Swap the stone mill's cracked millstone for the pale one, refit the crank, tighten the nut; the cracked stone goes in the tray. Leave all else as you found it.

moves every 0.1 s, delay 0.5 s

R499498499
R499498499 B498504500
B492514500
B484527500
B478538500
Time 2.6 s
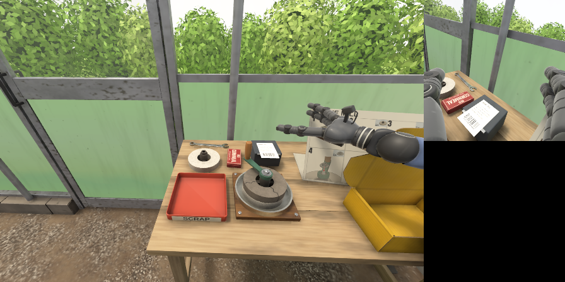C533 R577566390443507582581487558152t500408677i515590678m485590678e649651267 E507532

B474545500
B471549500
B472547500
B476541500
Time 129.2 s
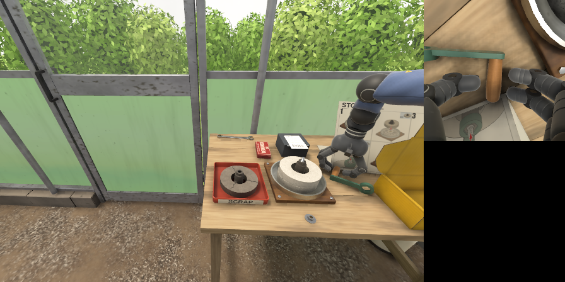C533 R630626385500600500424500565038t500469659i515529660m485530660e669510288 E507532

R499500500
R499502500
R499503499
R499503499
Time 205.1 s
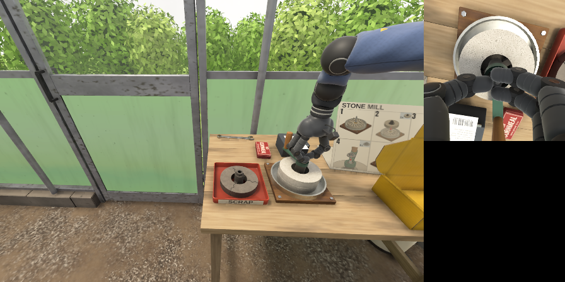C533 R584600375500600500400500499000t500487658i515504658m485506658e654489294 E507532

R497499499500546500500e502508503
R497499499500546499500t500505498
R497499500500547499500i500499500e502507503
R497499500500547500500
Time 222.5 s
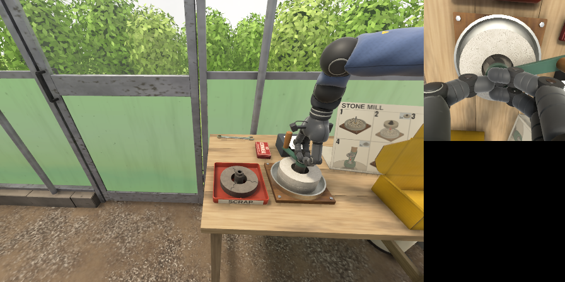C533 R583601374500600500513500599000t500489658i515501657m485503658e657496297 E507532

R499497501500494500500t500499499i500508502m500507501e495487496
R500496501500487500500t500493501i500510501m500514502e494485495
R500497501501478500500t500490502i500516503m500514502e496489496
R500497501501467500500t500492501i500517503m500513502
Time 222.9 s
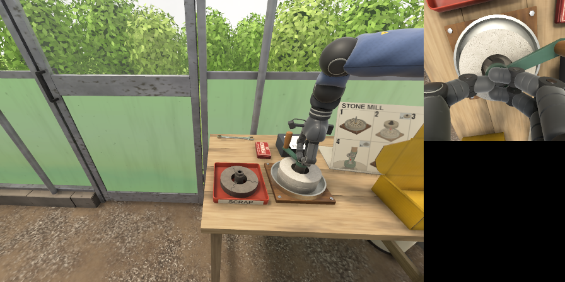C533 R583601374500600500529500596000t500489658i515501657m485502658e657498297 E507532

R500498500500457500500m500507501e498495499
R500499500500453500500t500499499
R500498499500452500500i500501500m500501500e497495498
R500499499500452500500i500499500
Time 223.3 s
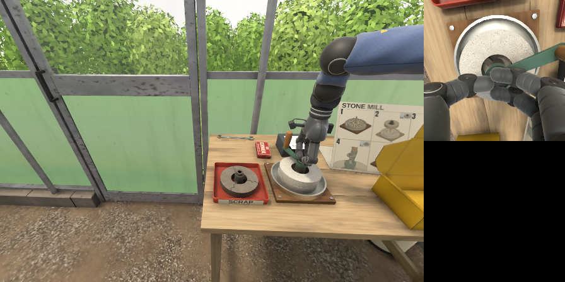C533 R583600373500600499520501598000t500487658i515504657m485506658e655492296 E507532

R500498500500453500500e496494499
R500498500500453500500
R499498500500455500500
R499499500500455500500
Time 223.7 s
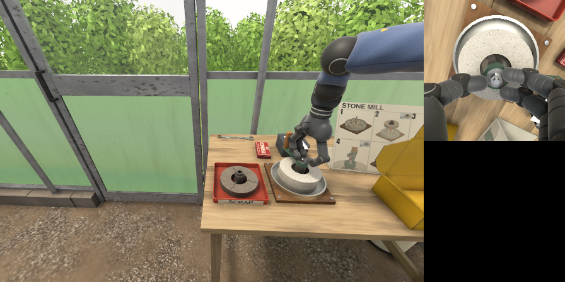C533 R583600374500600500462500593018t500479659i515520660m485519660e654490294 E507532

R499499501500454500500
R499499500500454500500
R499499500500453500500e497496500
R499498500500452500500
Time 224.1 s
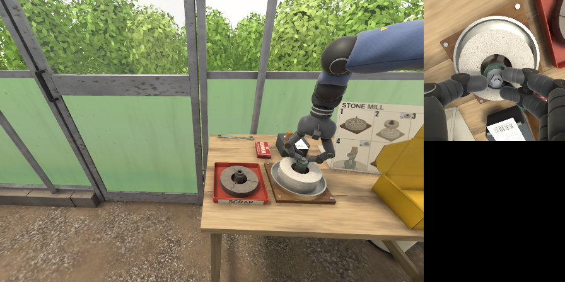C533 R584600374500600500410500544018t500479659i515520660m485519660e653486293 E507532

R498498501500452500500e494493500
R498498500500452500500
R498498500500453500500e494493500
R498499499500453500500
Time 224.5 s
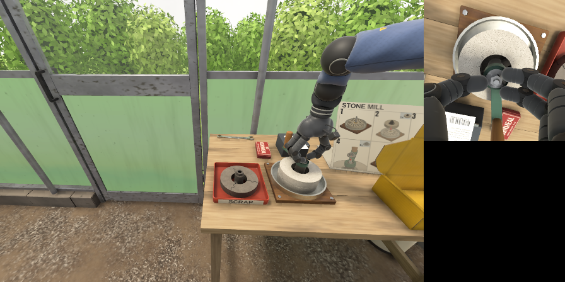C533 R584600375500600500403500477018t500479659i515520660m485519660e652485293 E507532

R497499499500452500500e494492500
R497498499500452500500
R498498499500453500500e494492499
R498499499500453500500
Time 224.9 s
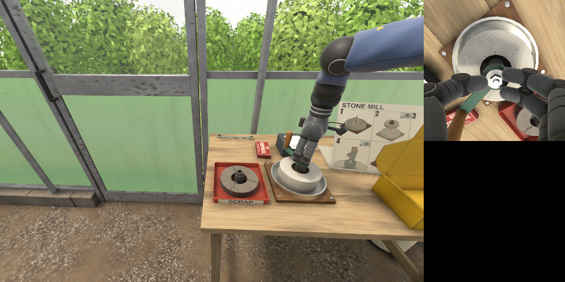C533 R584600375500600500443500418018t500479659i515519660m485519660e649481293 E507532

R498498499500452500500e494492498
R498499498500452501500
R498499498500452501500e494492498
R499500498500453500500
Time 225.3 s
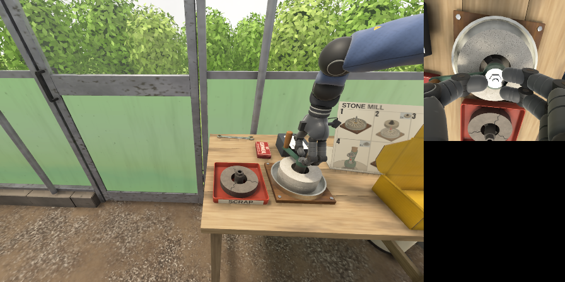C533 R583600375500600500511500401018t500479659i515519660m485519660e646477293 E507532

R498499498500453500500
R499500498500452500500e493492499
R499499498500452500500
R499498498500459500500
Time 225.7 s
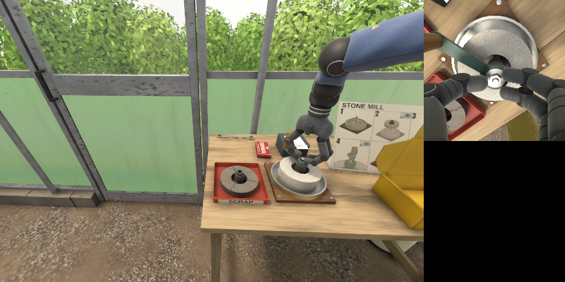C533 R583600375500600500574500433018t500479659i515519660m485519660e643473292 E507532

R499499498500477500500
R500499499500493500500
hold
hold
